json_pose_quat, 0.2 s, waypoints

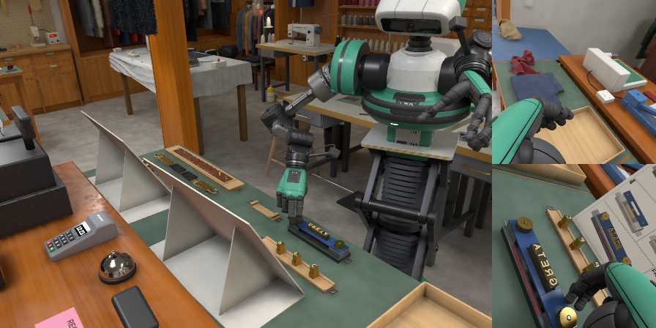R 467 -192 888, 1 1 -100, 97 24 1, 29, tips 16 25 124, 24 69 125, 6 69 125, -10 40 66, -21 39 60. L 528 148 1225, 62 -47 -63, -58 -81 4, 96, tips 15 12 123, 21 -106 124, 4 -106 125, -13 -107 122, -28 -104 102. Camera 1339 213 1499, -76 -50 -42, -53 85 -5
{"right": {"position": [0.467, -0.192, 0.888], "rotation": [0.001, 0.616, 0.788, 0.004], "gripper": 0.029, "thumb": [0.016, 0.025, 0.124], "index": [0.024, 0.069, 0.125], "middle": [0.006, 0.069, 0.125], "ring": [-0.010, 0.040, 0.066], "little": [-0.021, 0.039, 0.060]}, "left": {"position": [0.528, 0.148, 1.225], "rotation": [0.149, 0.862, -0.268, 0.403], "gripper": 0.096, "thumb": [0.015, 0.012, 0.123], "index": [0.021, -0.106, 0.124], "middle": [0.004, -0.106, 0.125], "ring": [-0.013, -0.107, 0.122], "little": [-0.028, -0.104, 0.102]}}

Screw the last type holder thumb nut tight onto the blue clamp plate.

{"right": {"gripper": 0.023, "thumb": [0.015, 0.029, 0.124], "index": [0.024, 0.066, 0.125], "middle": [0.006, 0.065, 0.125], "little": [-0.021, 0.039, 0.059]}, "left": {"position": [0.528, 0.148, 1.226]}}
